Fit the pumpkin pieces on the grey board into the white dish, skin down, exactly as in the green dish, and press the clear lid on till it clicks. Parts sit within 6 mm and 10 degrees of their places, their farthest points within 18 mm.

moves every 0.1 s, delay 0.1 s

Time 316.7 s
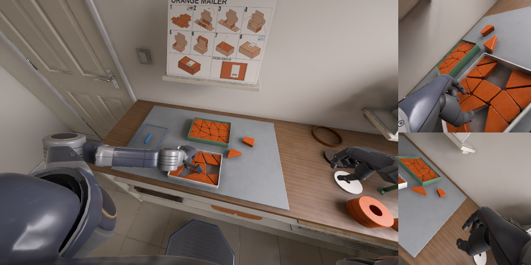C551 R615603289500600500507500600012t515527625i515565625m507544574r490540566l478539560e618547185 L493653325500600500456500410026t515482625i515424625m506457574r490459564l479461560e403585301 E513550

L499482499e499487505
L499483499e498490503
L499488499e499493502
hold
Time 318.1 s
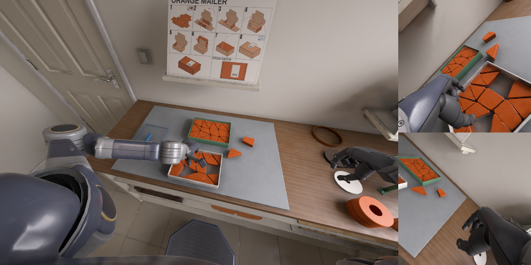C551 R615603289500600500507500600012t515527625i515565625m507544574r490540566l478539560e618547185 L498644327500600500456500410044t515493625i515412626m506457574r490460566l479461560e406581305 E513550

L543498518e541502528
L545499520
L545499520500501499500
L544499520
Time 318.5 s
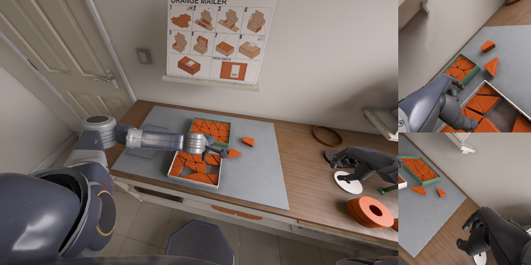C551 R614603289500600500507500600012t515527625i515565625m507544574r490540566l478539560e617547185 L519644336500600500455499411052t515499625i515408625m506457574r490459566l479461560e428584317 E513550

L544499520e544499514
L544499520e546496512
L544498521e545497508
L544499520e545496505
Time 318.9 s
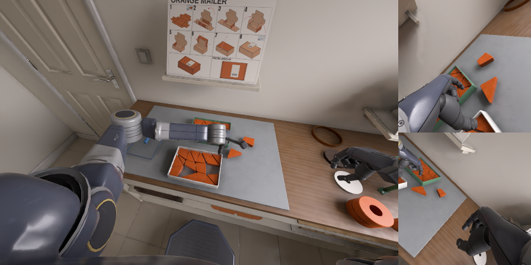C551 R614603289500600500507500600012t515527625i515565625m507544574r490540566l478539560e617547185 L537644344500600499455499411052t515499625i515408625m506457574r490459566l479461560e443583322 E513550

L544499520
L544499520
L544499521
L543500521501501499500
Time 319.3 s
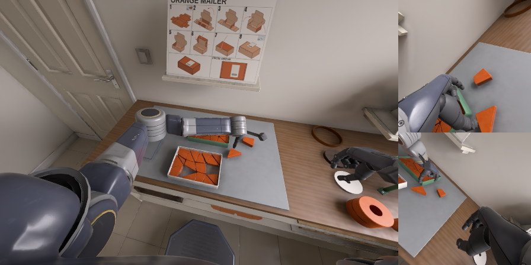C551 R614603289500600500507500600012t515527625i515565625m507544574r490540566l478539560e617547185 L560644354500600499455499411052t515499625i515408625m506457574r490459566l479461560e469582321 E513550

L541504519
L536508517
L526509513
L515508508
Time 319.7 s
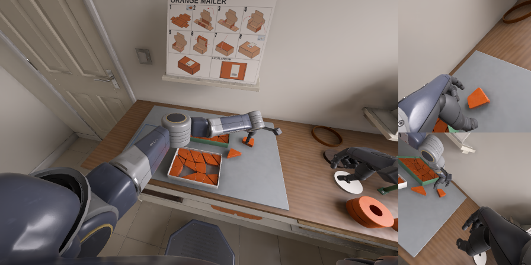C551 R614603289500600500507500600012t515527625i515565625m507544574r490540566l478539560e617547185 L574646360500600499454499411052t515499625i515408625m506457574r490459566l479461560e484582316 E513550

L505505504
hold
L497499500501500500500
hold
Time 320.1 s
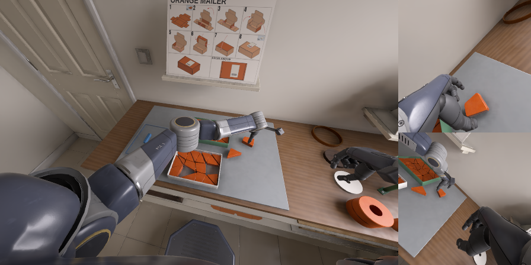C551 R614603289500600500507500600012t515527625i515565625m507544574r490540566l478539560e617547185 L577648362500600500454500411052t515499625i515408625m506457574r490459566l479461560e491582312 E513550

L499499499
hold
hold
hold
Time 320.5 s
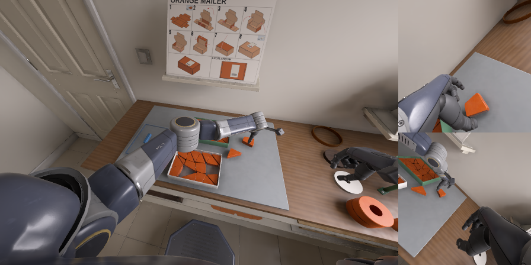C551 R614603289500600500507500600012t515527625i515565625m507544574r490540566l478539560e617547185 L577648362500600500454500411052t515499625i515408625m506457574r490459566l479461560e491582312 E513550

hold
hold
L498499499
hold
L498499499
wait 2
L498505499t500496500i500505500
L498513499e504503496
